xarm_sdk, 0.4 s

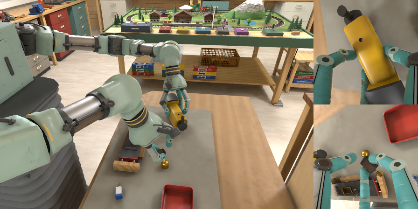R 602 -68 126, 33 25 -91, -71 -57 -41, 25, tips 0 -28 147, 16 6 147, -15 6 146. L 640 217 65, 21 -40 -89, -93 -37 -5, 51, tips 0 44 147, 21 -15 145, -27 -16 145. Base. Camera 660 -509 574, -13 83 -55, 99 14 -1
right.set_servo_cartesian([601.8, -68.1, 125.6, -155.5, -0.5, -51.8])
right.set_gripper_position(148)
right.move_thumb(0.0, -27.9, 146.5)
right.move_index(15.9, 5.7, 146.8)
right.move_middle(-15.3, 5.6, 146.1)
left.set_servo_cartesian([640.3, 217.4, 65.4, -176.8, -26.6, -69.5])
left.set_gripper_position(306)
left.move_thumb(0.0, 43.7, 146.5)
left.move_index(20.7, -15.4, 144.9)
left.move_middle(-27.0, -16.1, 145.3)
base.move(0.0, 0.0, 0.0)

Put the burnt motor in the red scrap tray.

right.set_servo_cartesian([670.2, -165.0, 104.5, -147.8, -0.9, -85.3])
right.set_gripper_position(61)
right.move_thumb(0.0, -27.5, 146.7)
right.move_index(4.9, 3.7, 142.5)
right.move_middle(-4.1, 3.3, 141.3)
left.set_servo_cartesian([640.3, 217.4, 65.8, -176.9, -26.6, -69.5])
left.set_gripper_position(215)
left.move_thumb(0.0, 22.5, 141.4)
left.move_index(17.8, 0.7, 140.8)
left.move_middle(-26.7, -5.0, 143.6)
base.move(0.1, 0.0, 0.0)
